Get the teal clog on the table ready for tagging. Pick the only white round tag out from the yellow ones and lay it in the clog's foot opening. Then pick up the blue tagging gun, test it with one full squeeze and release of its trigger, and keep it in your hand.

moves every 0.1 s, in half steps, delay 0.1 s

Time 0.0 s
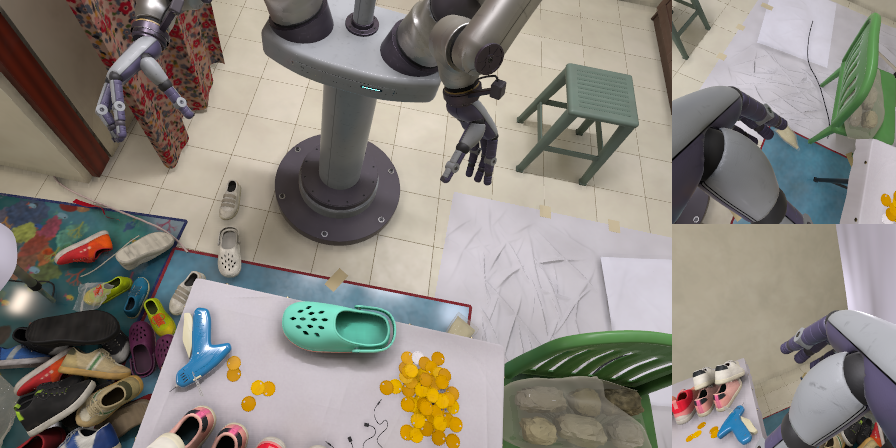C564 R430654371539556427424475440106t516488636i528615637m505616638r482616634 L576667356484569429420449468106t517512636i528385637m506384638r482384634

hold
Lm500501500
Lm500519500r501510502
Lm500542495r504541499
Lm500564476r506569479
Li500501500m500558461r505567459
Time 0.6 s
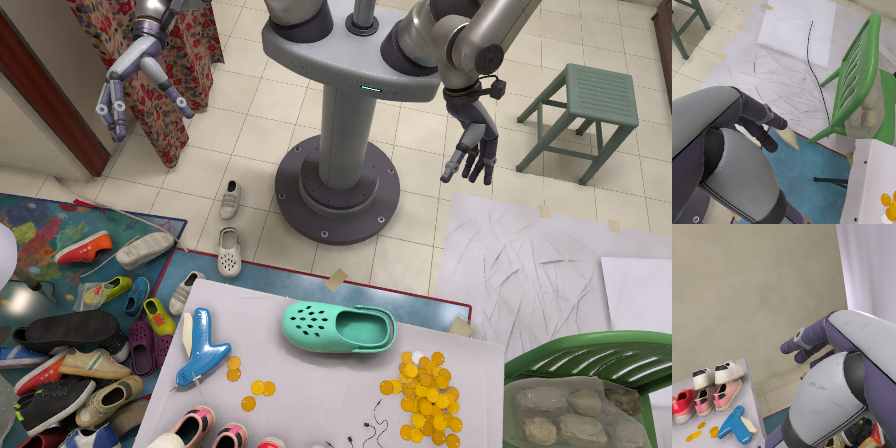C564 R430654371539556427424475440106t516488636i528615637m505616638r482616634 L576667356484569429420449468095t517512636i528385637m505416636r485413635

Lr503539464
Lm500512483r501514480
Lm500503495r500505490
Lr500503491
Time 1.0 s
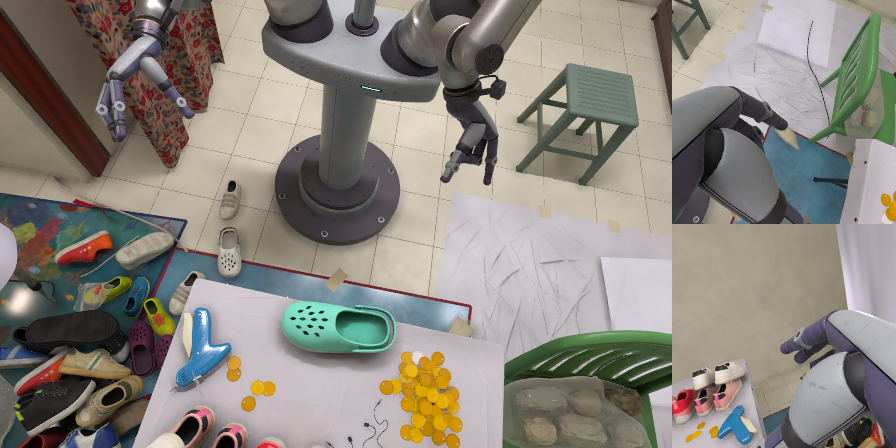C564 R430654371539556427424475440106t516488636i528615637m505616638r482616634 L576667356484569429420449468071t517512636i528386637m506463600r489467596

L499504494499508494500
L497510484499518484500r500501497
L496514478498524478500
L496514476498526476500
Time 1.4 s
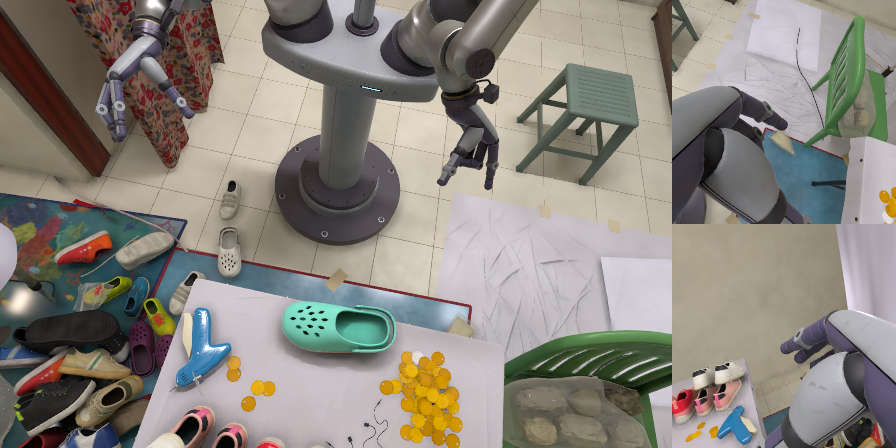C564 R430654371539556427424475440106t516488636i528615637m505616638r482616634 L576669354484570430414455476071t517512636i528386637m506464599r489469588

L496514476498528476500
L498514476498526476500
L498516476498526476500
L496516478498526476500
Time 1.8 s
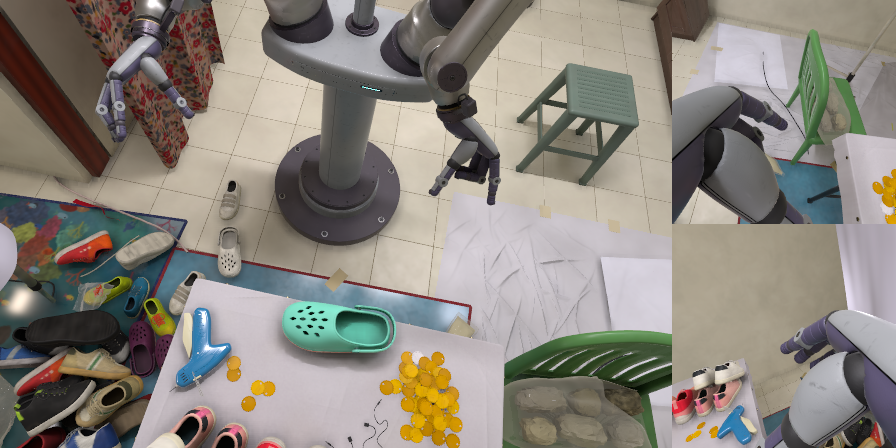C564 R430654371539556427424475440106t516488636i528615637m506616638r482616634 L575672349482572433404472495071t517512636i528386637m505464599r489469588

L496514476498528476500
L496514476496526476500
L496514478496526476500
L496514478498526476500
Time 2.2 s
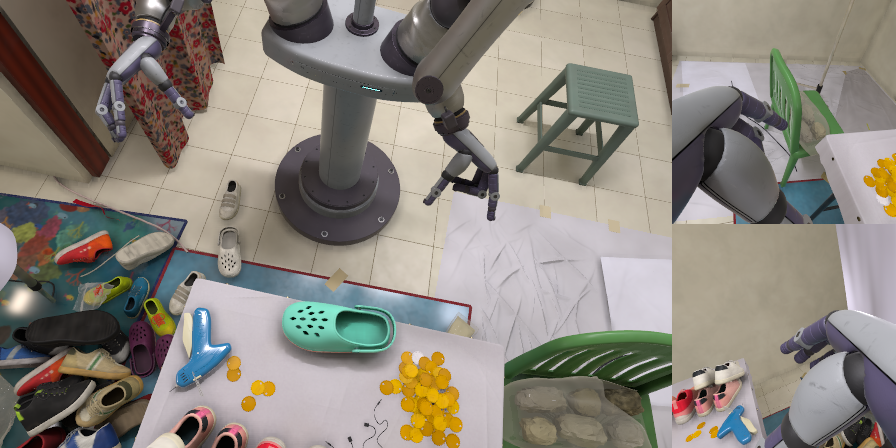C564 R430654371539556427424475440106t516488636i528615637m506616638r482616634 L574676344482574435402490516071t517512636i528386637m505464599r489469588

L496516476498526476500
L496514476498526476500
L496514476498526476500
L496514476498526476500
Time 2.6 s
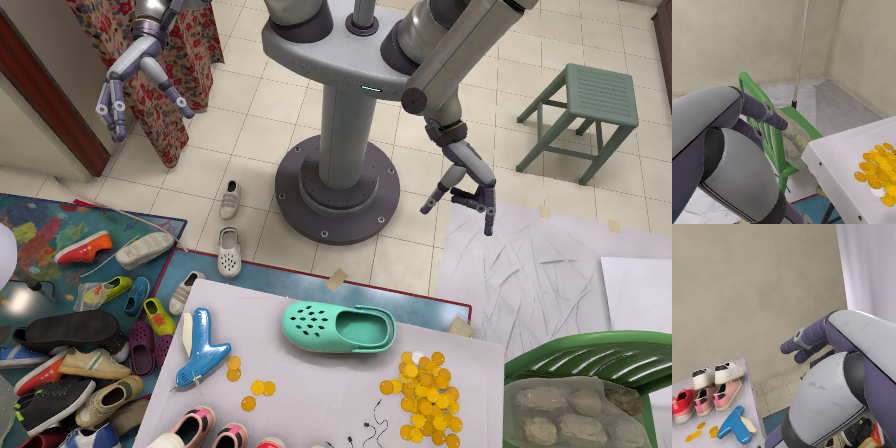C564 R430654371539556427424475440106t516488636i528615637m506616638r482616634 L573679338483577438407508536071t517512636i528386637m506464599r489469588

L496514478496526476500
L496516478498528476500
L498516476498526476500
L498516476498526476500
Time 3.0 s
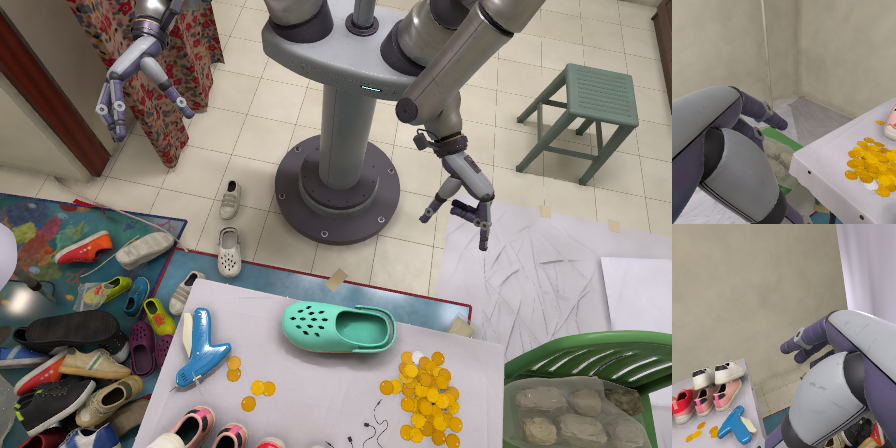C564 R430654371539556427424475440106t516488636i528615637m506616638r482616634 L573682334485579440419525553071t517512636i528386637m506464599r489469588

L496514476496528476500
L496514476496528476500
L496516476498526476500
L496516478498526476500
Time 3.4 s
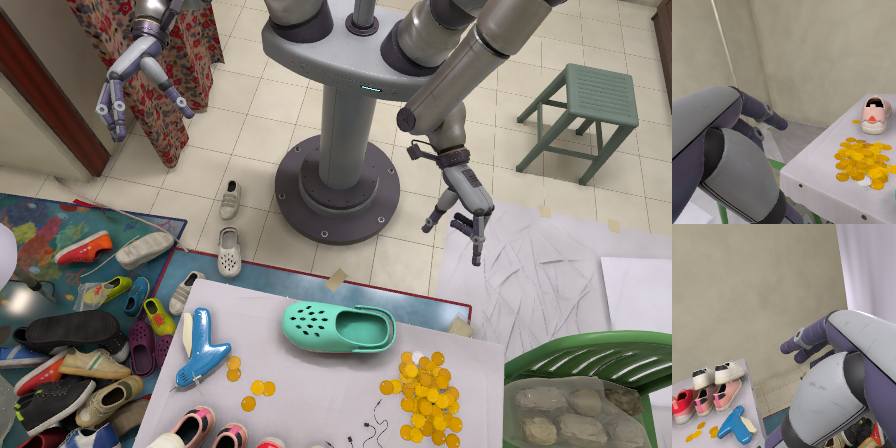C564 R430654371539556427424475440106t516488636i528615637m505616638r482616634 L572686328487580442438539568071t517512636i528386637m505464599r489469588

L496514478498526476500
L496514478498526478500
L496514476498526478500
L496514476498528476500
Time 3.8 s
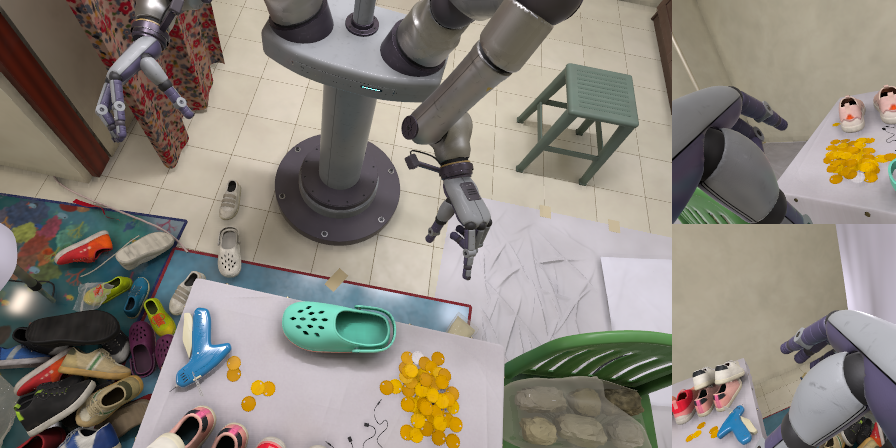C564 R430654371539556427424475440106t516488636i528615637m506616638r482616634 L571689323490582443461549577071t517512636i528386637m505464599r489469588

L495518474496528476500
L495520470496526478500
L492528457504522479500
L491538441513516483500
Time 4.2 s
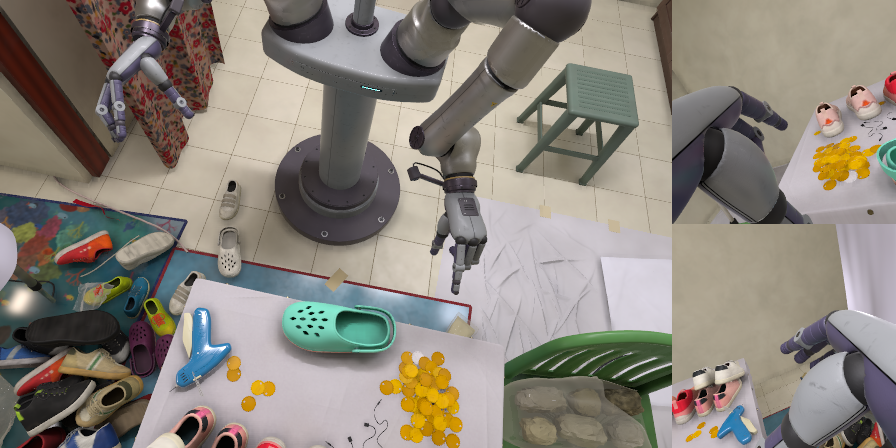C564 R430654371539556427424475440106t516488636i528615637m505616638r482616634 L570693317494582443486555582071t517512636i528386637m506464599r489469588

L489548429520508488500
L487554421527502491500
L486558413529500493500
L486558413528498495500
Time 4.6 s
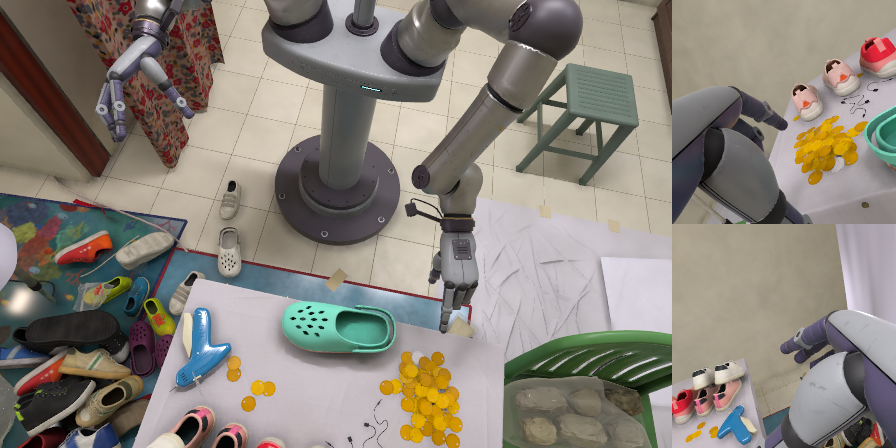C564 R430654371539556427424475440106t516488636i528615637m506616638r482616634 L568705301499591459496541591071t517512636i528386637m506464599r489469588

L486540437520498496500
L491516471
hold
hold
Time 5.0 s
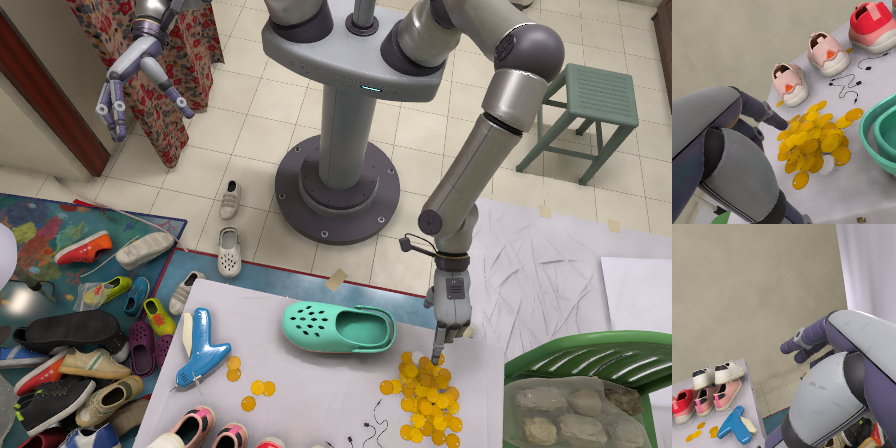C564 R430654371539556427424475440106t516488636i528615637m505616638r482616634 L566712291502595469496531595071t517512636i528386637m505464599r489469588

L495526505
L490554510
L488562512
L490556510
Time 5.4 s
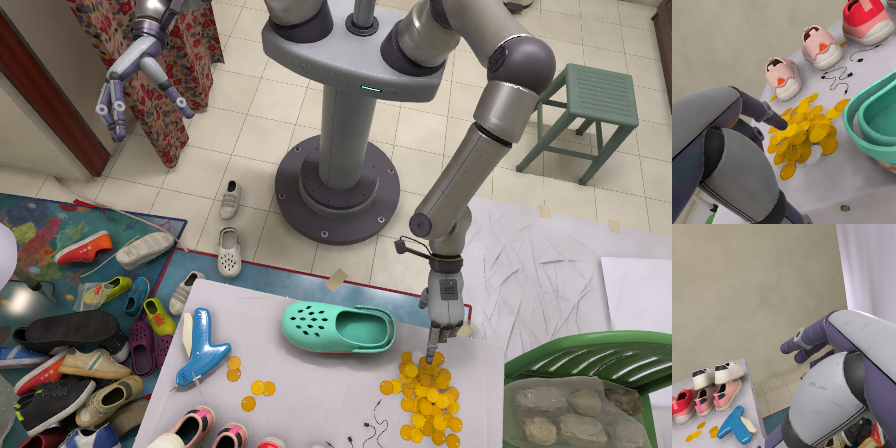C564 R430654371539556427424475440106t516488636i528615637m506616638r482616634 L565720292501595469496531595071t517512636i528386637m505464599r489469588

L491548508
L493536507
L497518505
hold
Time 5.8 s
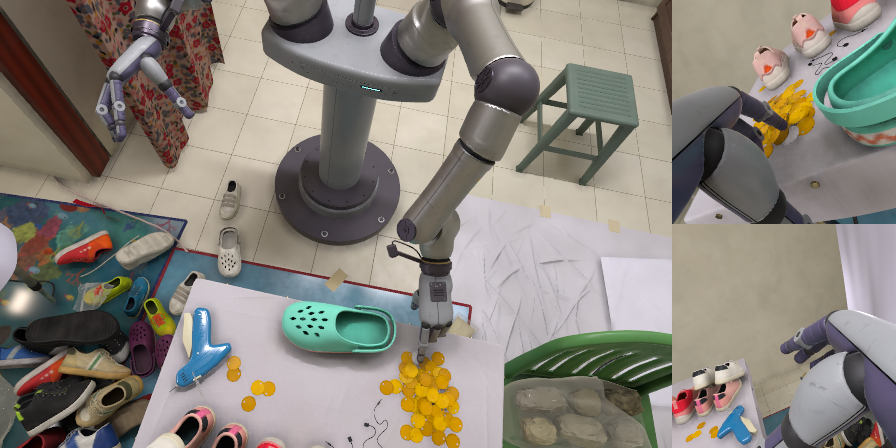C564 R430654371539556427424475440106t516488636i528615637m505616638r482616634 L563729294501595469496531595071t517512636i528386637m506464599r489469588

hold
L500500498
L500504498
L500510500
L500512502
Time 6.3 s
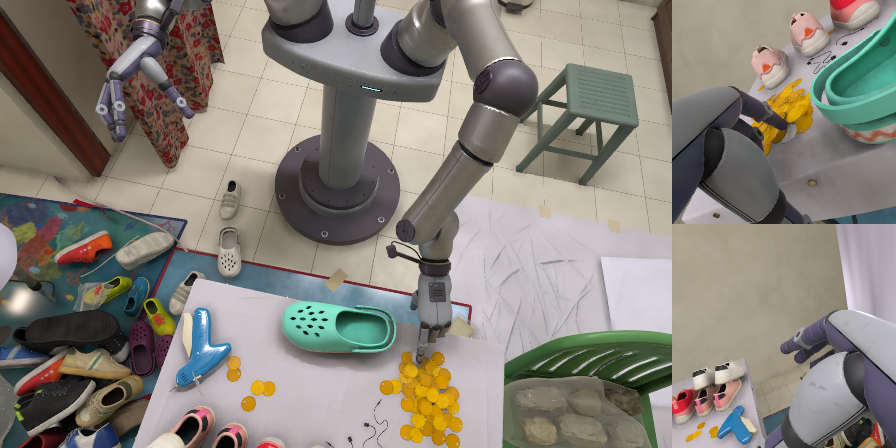C564 R430654371539556427424475440106t516488636i528615637m505616638r482616634 L563729294501595469496531595071t517512636i528386637m505464599r489469588

L500510500
L500510500
L500512500
L500498500
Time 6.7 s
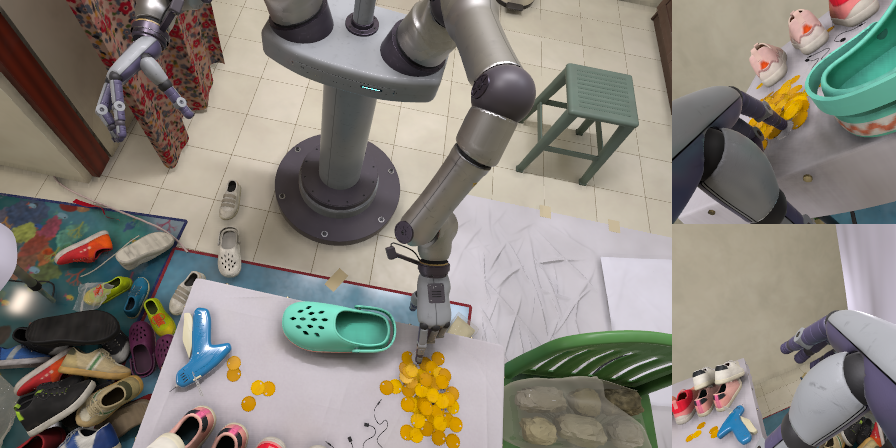C564 R430654371539556427424475440106t516488636i528615637m506616638r482616634 L563731294501595469496531595072t517512636i528385637m505464599r489469588

hold
hold
hold
hold
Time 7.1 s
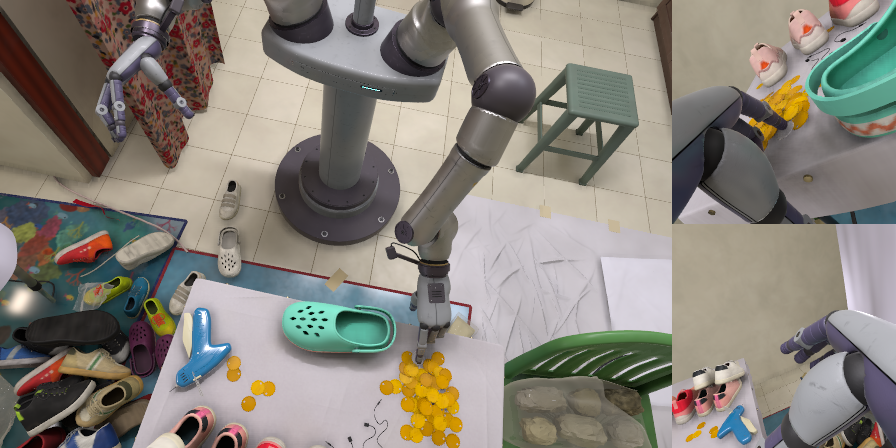C564 R430654371539556427424475440106t516488636i528615637m505616638r482616634 L563731294501595469496531595071t517512636i528386637m505464599r489469588

hold
hold
L500502502
L500502512
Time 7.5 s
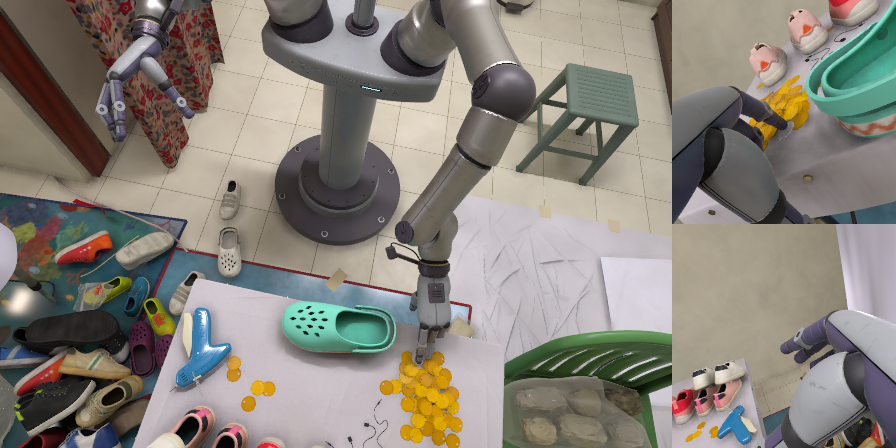C564 R430654371539556427424475440106t516488636i528615637m505616638r482616634 L563731294501595469496531595071t517512636i528386637m506464599r489469588

L502504522
L502504524i500502500
L502504524i500504501
L498502525i499506502
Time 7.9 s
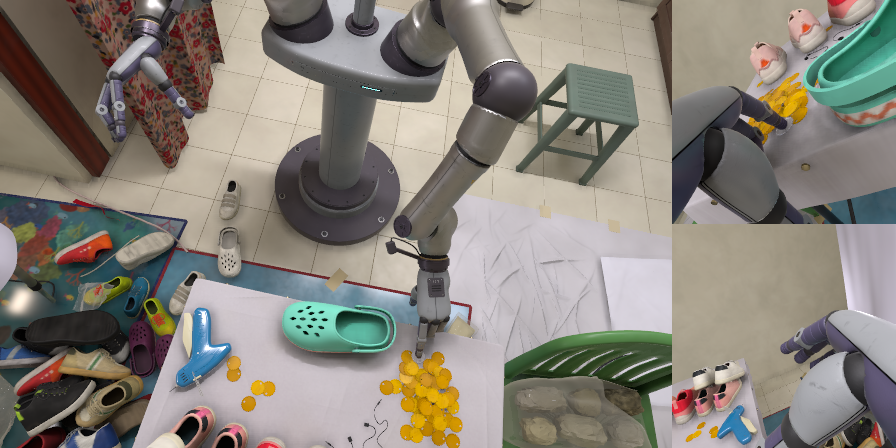C564 R430654371539556427424475440106t516488636i528615637m505616638r482616634 L563731297501595469496531595072t517512636i528385637m506464599r489469588

L494500523i499507502
L494494513i499508502
L497484505i499508502
L500470500i499507502
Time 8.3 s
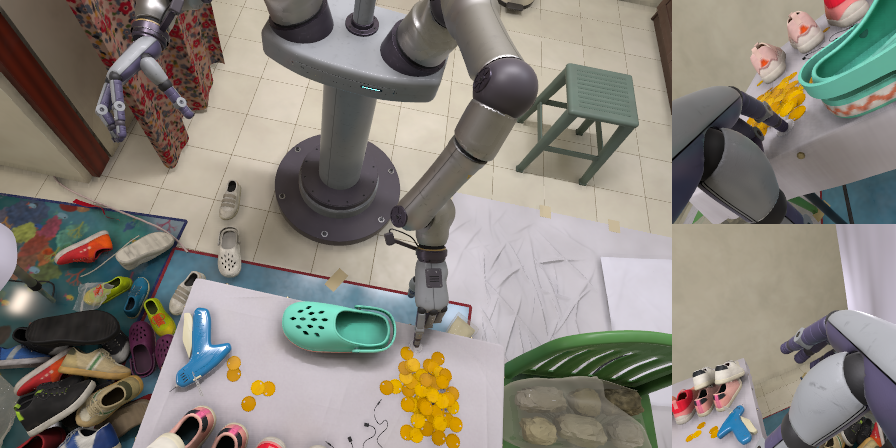C564 R430654371539556427424475440106t516488636i528615637m506616638r482616634 L562731302501595468496532595069t517512636i528390638m505464599r489469588

L500462500i500498500
L500472500i501492498
Li501491498
hold
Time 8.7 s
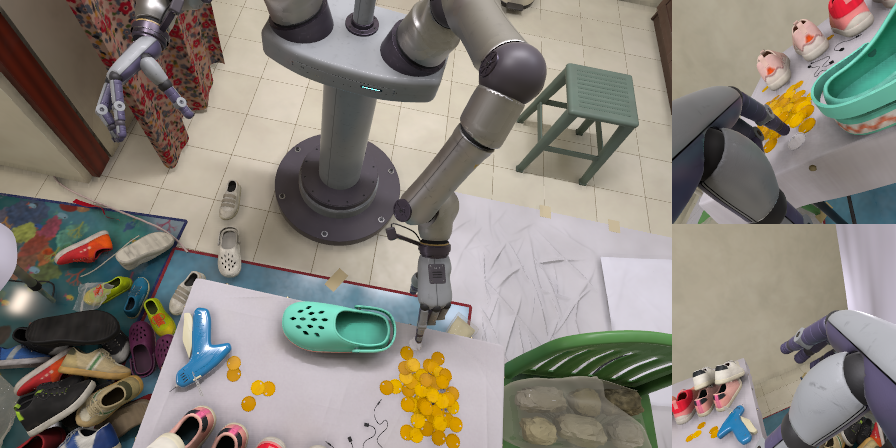C564 R430654371539556427424475440106t516488636i528615637m505616638r482616634 L562724302501595469496531595069t517512636i528391639m505464599r489469588

hold
hold
hold
L500494490506494501500t500498501i500503501
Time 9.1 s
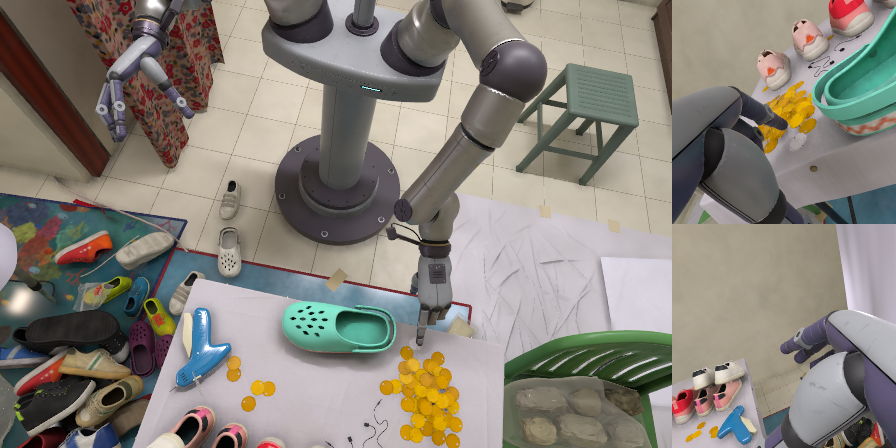C564 R430654371539556427424475440106t516488636i528615637m505616638r482616634 L562724302501595469496531595071t517512636i528386637m505464599r489469588

L501488482511488504500t500492501i499508501
L500484480511486504500t500489501i499511500
L500486480513484504500t500489501i499511500
L498486478513484504500i499510499
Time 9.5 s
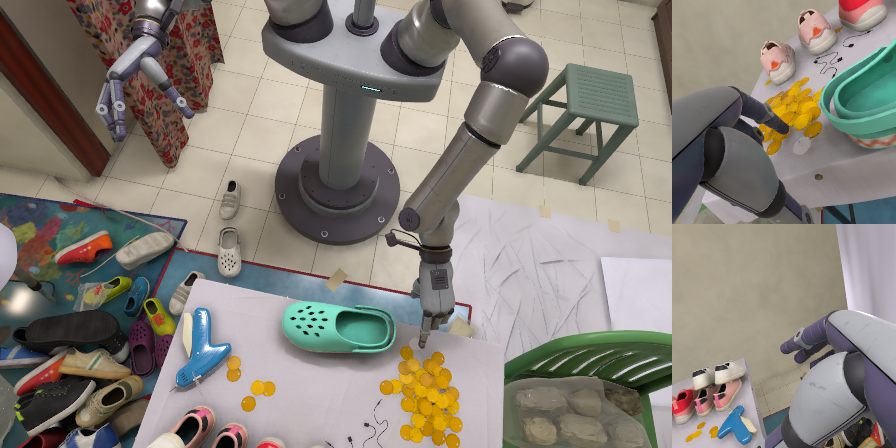C564 R430654371539556427424475440106t516488636i528615637m505616638r482616634 L563722299502597475488525596061t517506636i528394639m506464599r489469588

L500490478513486506500t500496500i499512500
L500494478513486506500i499512500
L500496476511486504500t500497498i499512500
L498500476511486504500t500491499i499512500
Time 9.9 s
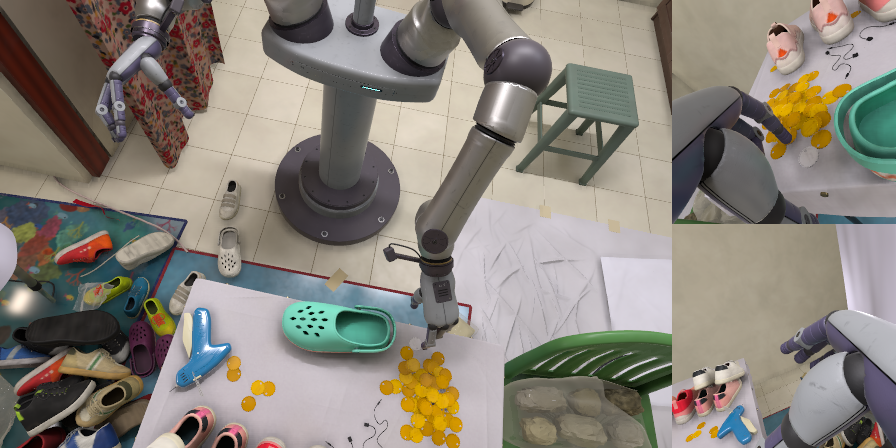C564 R430654371539556427424475440106t516488636i528615637m506616638r482616634 L562720294500599485476515596045t517498637i526409638m505464599r489469588

L500502476513484506500t500489500i499512500
L500502476513484506500t500488500i499512500
L500502478511486504500t500489500i500505500
L502502475511486504500t500490500i500504500
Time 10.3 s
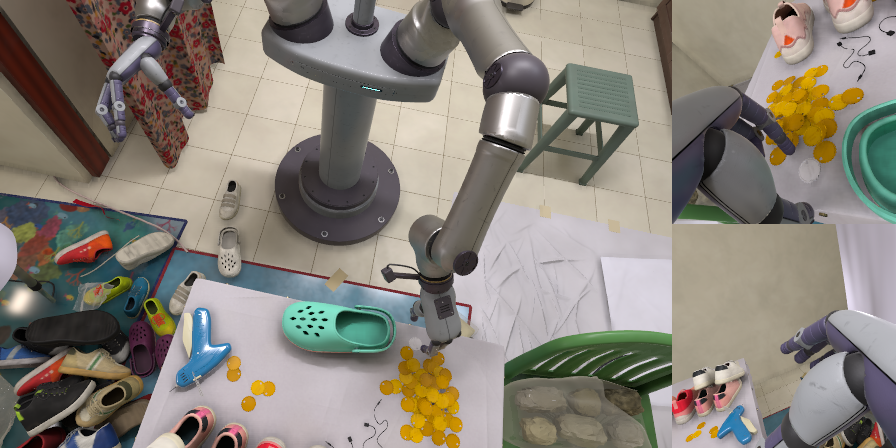C564 R430654371539556427424475440106t516488636i528615637m505616638r482616634 L562720289499600494465505593027t517487637i525424638m506464599r489469588

L500502478511486504500t500490500
L499502486507492503500t500490500
L499502496502498502500t500495499i499508498m500500498r500500499
Lt500499500i500501500m500499500r500500501
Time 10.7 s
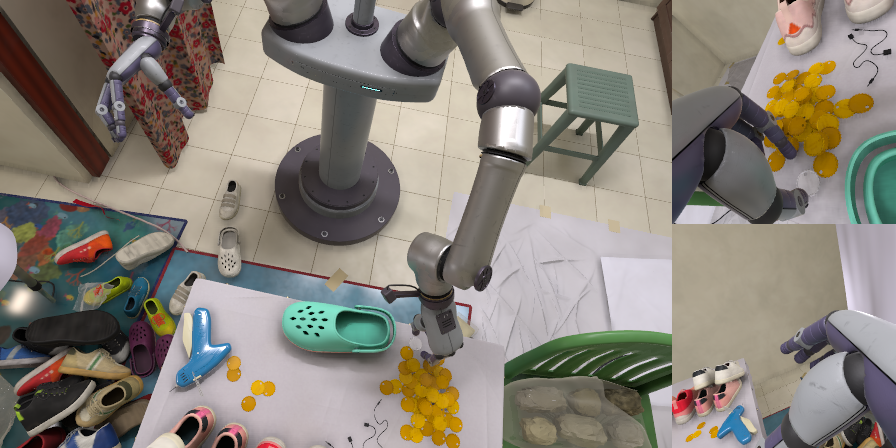C564 R430654371539556427424475440106t516488636i528615637m506616638r482616634 L562721285496600501456498590012t517474637i524428638m505464599r489469588

Lt500499500i500501500m500500501r500500501
Lt500491498i499506498m500501498r500501497
L500502500t499500500i500498500m500501500r500500499
L500508502t499500501
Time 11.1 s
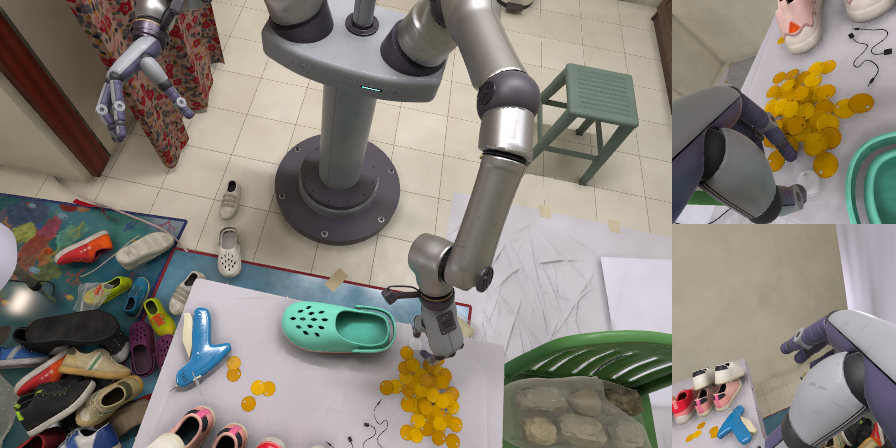C564 R430654371539556427424475440106t516488636i528615637m506616638r482616634 L562721285496600501456497590005t517470636i524432637m506464598r489470588

L502510502t500502501m500499501
L502510502r500500501
L500510502
L500510502
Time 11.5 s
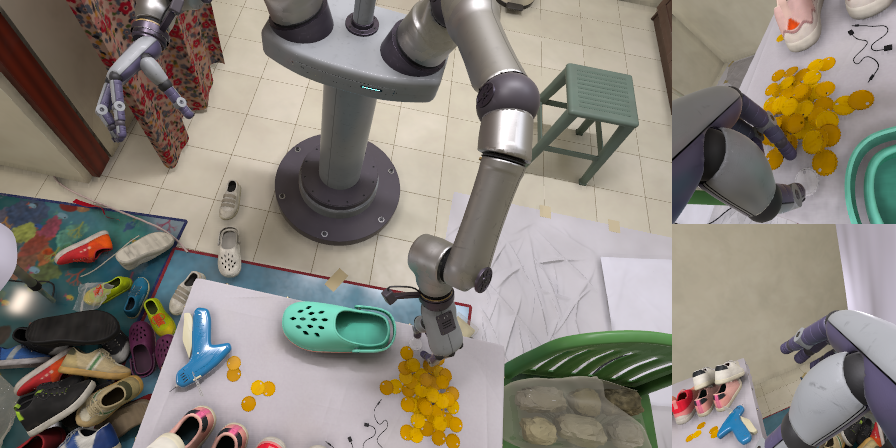C564 R430654371539556427424475440106t516488636i528615637m506616638r482616634 L562723286496600501456498590007t516470637i524429638m506464598r489470588

L502510502498500500500
L502510502
L500510502
L500510500
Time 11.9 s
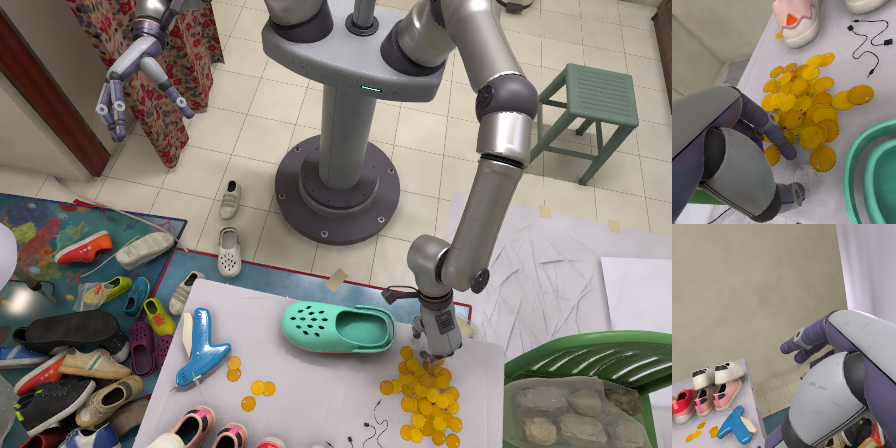C564 R430654371539556427424475440106t516488636i528615637m505616638r482616634 L563725286496600500456498590007t517469637i524429638m506463598r489470588

L500510500
L500510500
L500500500
Li500498501
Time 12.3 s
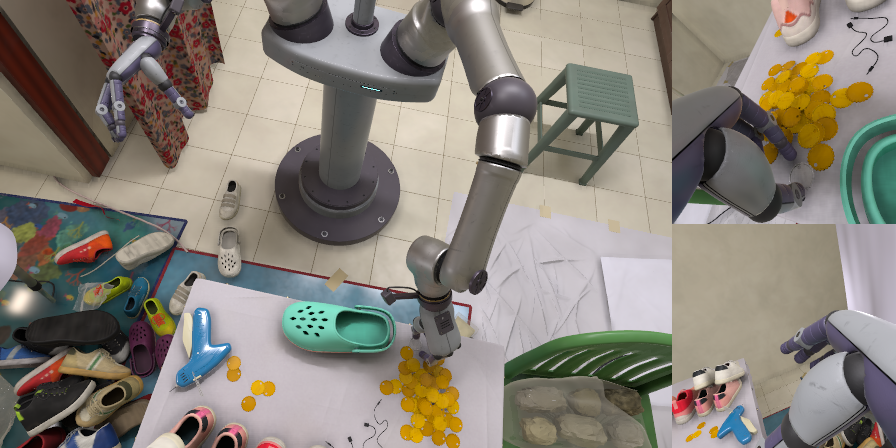C564 R430654371539556427424475440106t516488636i528615637m505616638r482616634 L563726286496600500456499590007t516470637i524430638m506463598r489470588

hold
hold
hold
hold
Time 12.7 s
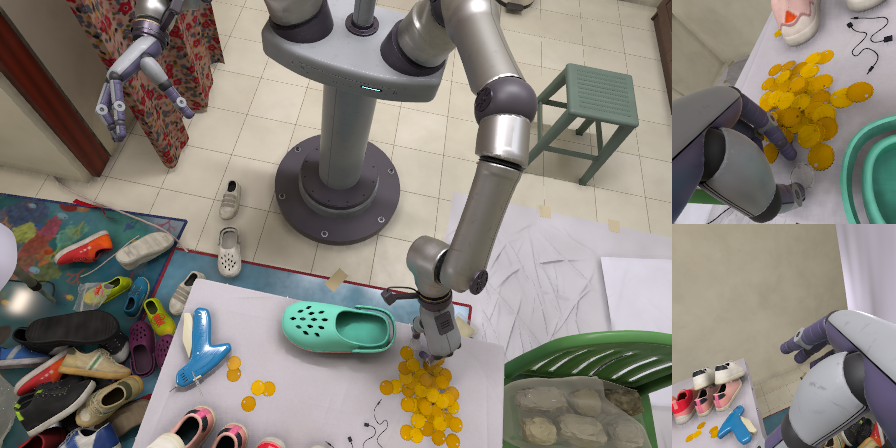C564 R430654371539556427424475440106t516488636i528615637m505616638r482616634 L563726286496600500456498590007t516470637i524429638m506463598r489470588

L498504500i500498500
L498506500
hold
hold
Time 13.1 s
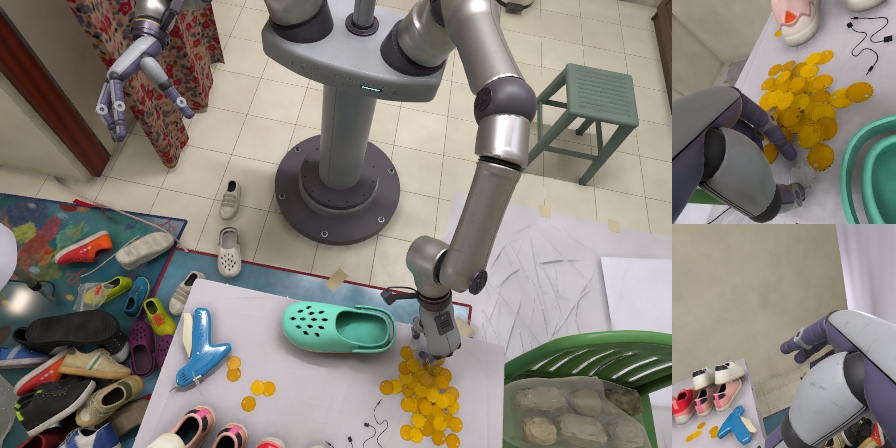C564 R430654371539556427424475440106t516488636i528615637m505616638r482616634 L563726286496600500456499590007t517470637i524429638m505463598r489470588

L500506502
L498506502t500495500i500503500
L496506503502500500500
L497506505504500501500
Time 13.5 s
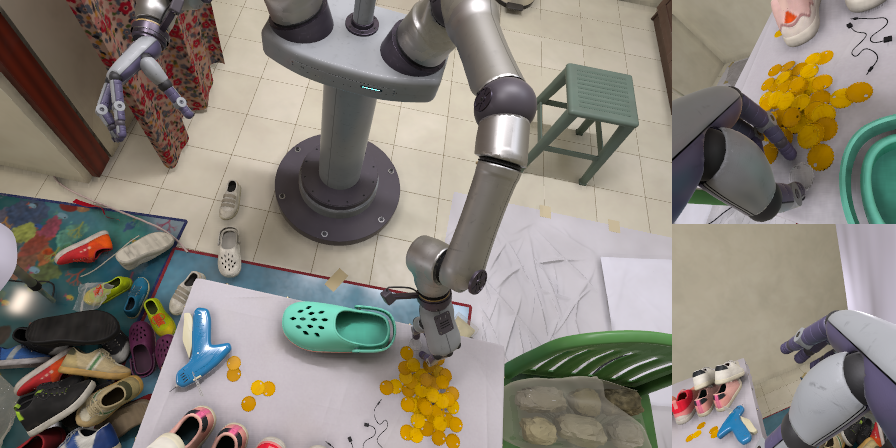C564 R430654371539556427424475440106t516488636i528615637m506616638r482616634 L562726286496600500456499590005t517468637i524430638m506463598r489470588

Lt500496500i500504500
Lt500496500
Lt500496500i500504500
Lt500496500i500504500
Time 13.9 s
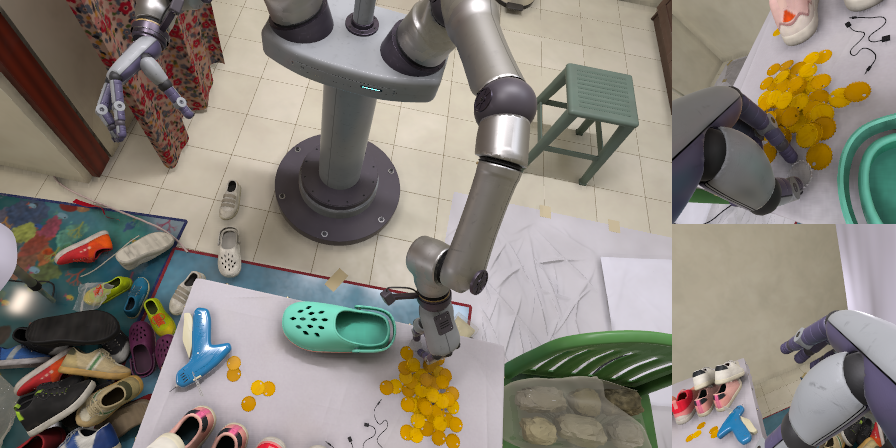C564 R430654371539556427424475440106t516488636i528615637m505616638r482616634 L562726286495600501456497590000t517463637i524433638m505463598r489470588

Lt500495500i500504500
Lt500495500i500505500
Lt500500499i500505500
Li500505500
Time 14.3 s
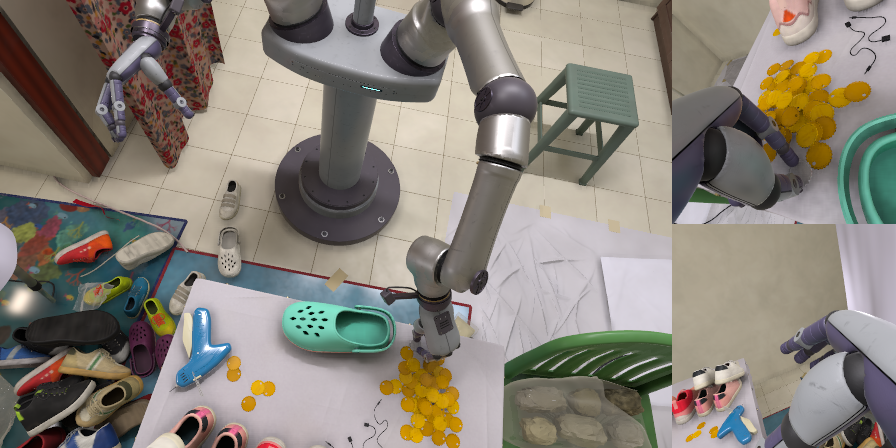C564 R430654371539556427424475440106t516488636i528615637m506616638r482616634 L562726286495600501456497590000t517461638i523437638m505463599r489470588

Lt500494499i500503499m500501499
Lt500490498i499506497m500502497r500501497
Lt500486496i499509495m500502495r500502495
L498502502t501486496i499510496r500501495
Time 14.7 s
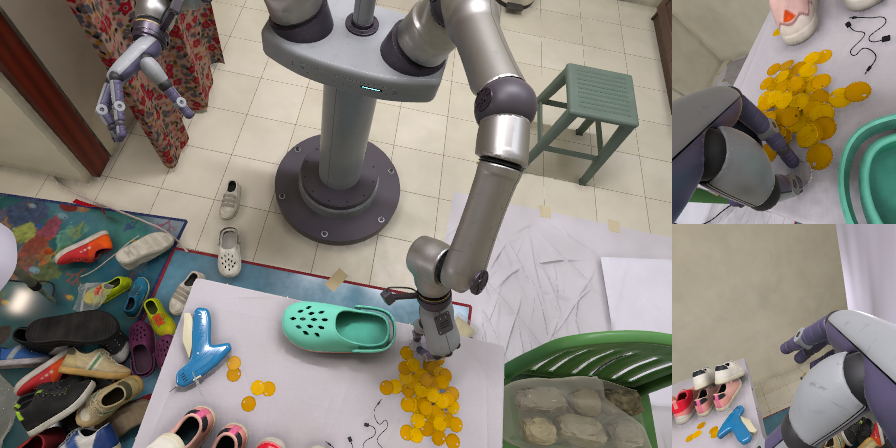C564 R430654371539556427424475440106t516488636i528615637m506616638r482616634 L562726286495600501456497590000t517462637i523438638m505463598r489470586

L498496502m500502495r500501495
L500486500m500502495r500501495
L500474498m500502495r500501495
L500462500m500502495r500501495
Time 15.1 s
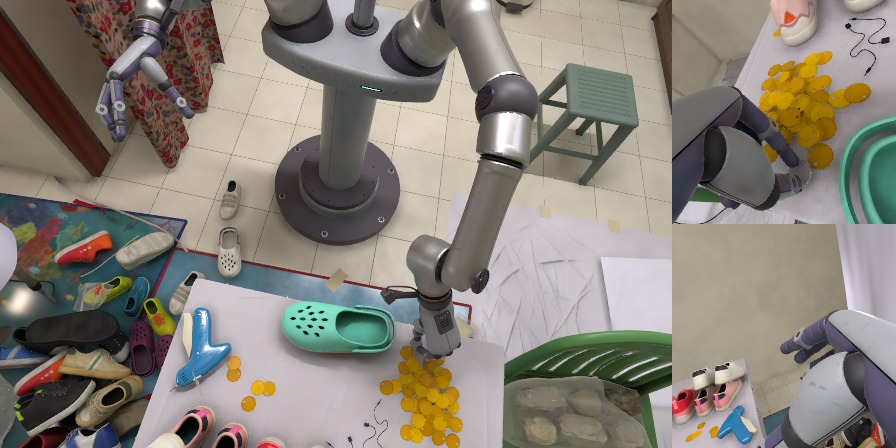C564 R430654371539556427424475440106t516488636i528615637m505616638r482616634 L562724286495600501456497590000t517461637i523437638m506464595r489472580

L500456500m500502495r500501495
L500468500m500502495r500501495
hold
Lm500502495r500500497
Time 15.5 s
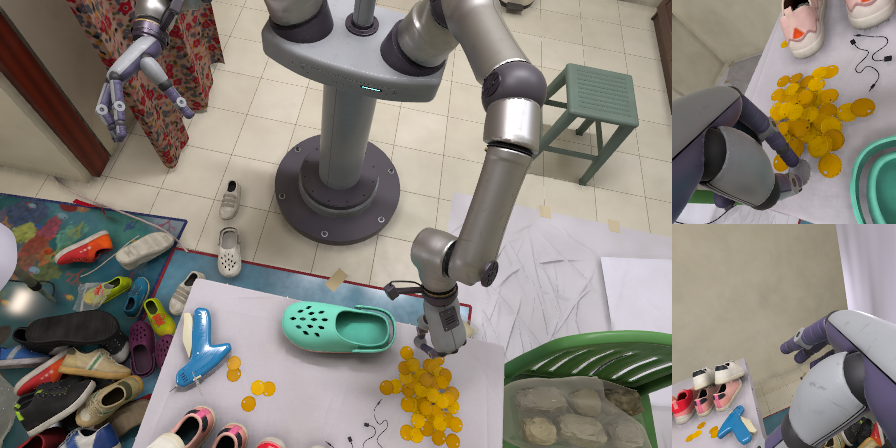C564 R430654371539556427424475440106t516488636i528615637m505616638r482616634 L562717286495600501456497590000t517460637i523437638m505465593r489473573

hold
hold
Lm500502495r500499499
hold
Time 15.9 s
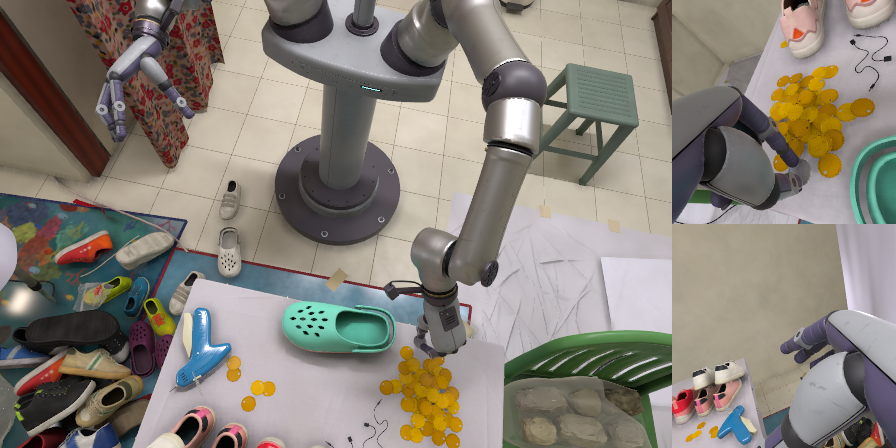C564 R430654371539556427424475440106t516488636i528615637m505616638r482616634 L562717286495600501456497590000t517460637i523437638m505465591r489473571

hold
Lm500501495
hold
hold
Lm500501495
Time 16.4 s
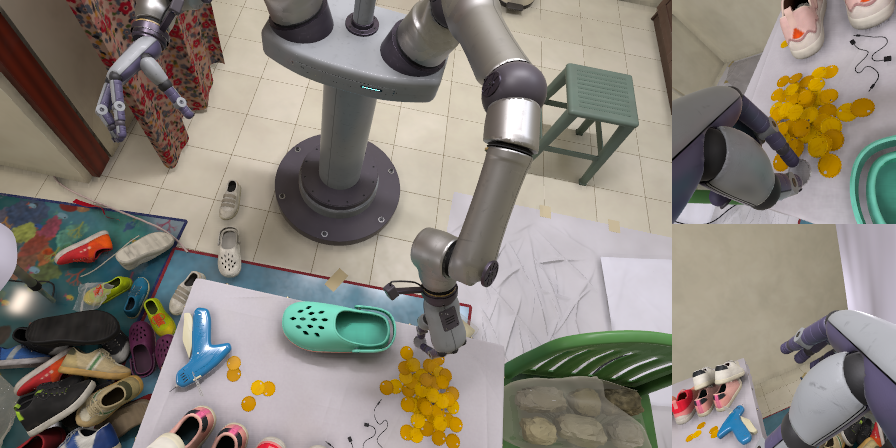C564 R430654371539556427424475440106t516488636i528615637m505616638r482616634 L562717286495600501456497590000t517460637i523437638m505466587r489472571

hold
L500492500498498498500m500501495
L492466501493498495500m500501495
L483442505490498492500
L469438508488496490500m500501496
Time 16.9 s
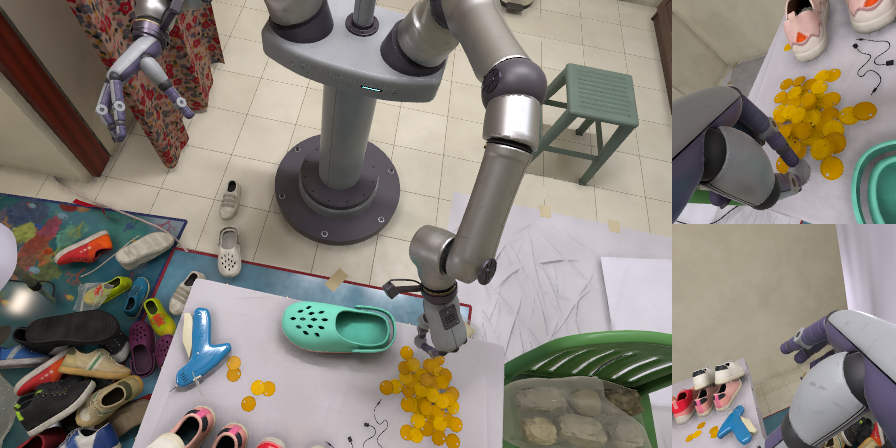C564 R430654371539556427424475440106t516488636i528615637m506616638r482616634 L561712287498600498456501590000t516460637i523437638m506467582r489472571

L455448510488496490500
L439468513488496490500
L432492515488496492500
L426504516490496492500
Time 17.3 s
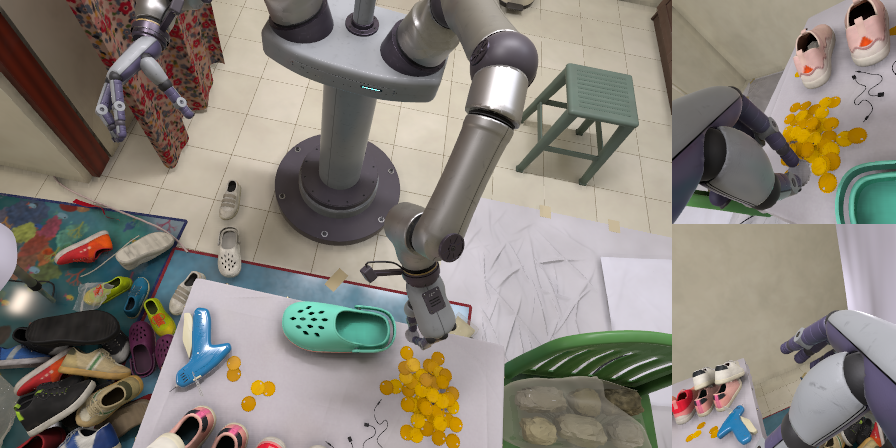C564 R430654371539556427424475440106t516488636i528615637m506616638r482616634 L552703288504599490453511588000t516460637i523437638m505468581r489472571

L426504516490496492500
L424504516491498494500
L433504514491498494500
L461502509
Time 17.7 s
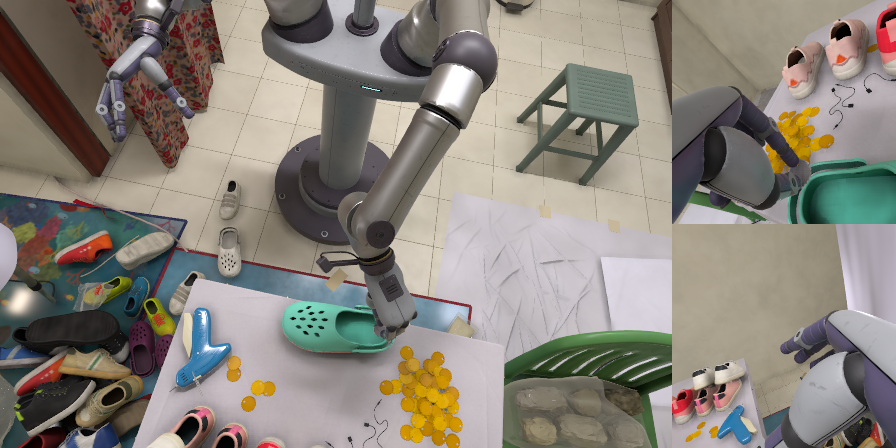C564 R430654371539556427424475440106t516488636i528615637m505616638r482616634 L536703291509598482452520585000t516460637i523437638m506468581r489472571

hold
hold
hold
L500522498500494500500
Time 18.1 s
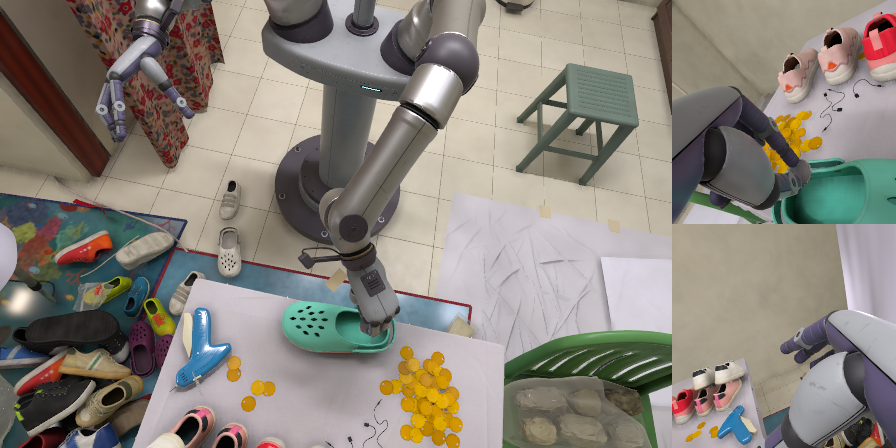C564 R430654371539556427424475440106t516488636i528615637m505616638r482616634 L531703292511597480452523585000t516460637i523437638m506468581r489472571

L500544498500490500500
L500554500500492500500
L502550500500496500500
L500544500
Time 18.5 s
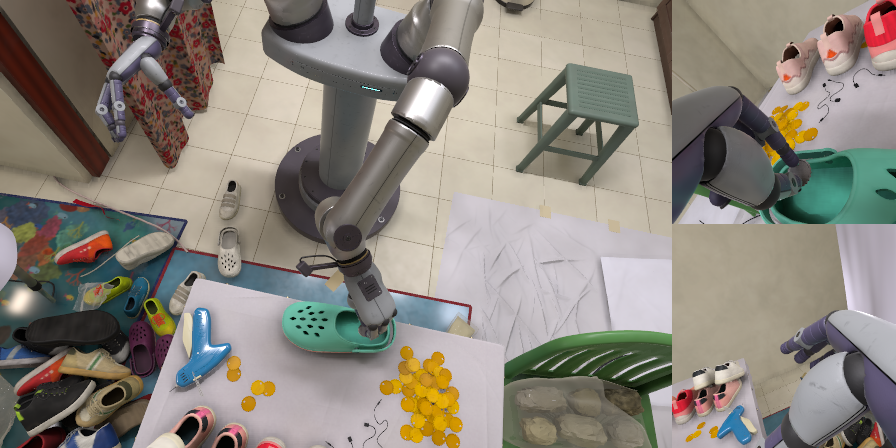C564 R430654371539556427424475440106t516488636i528615637m506616638r482616634 L531711292512597481448523582000t516460637i523437638m505468581r489472571

L500534500
L500524500
L500516500
hold
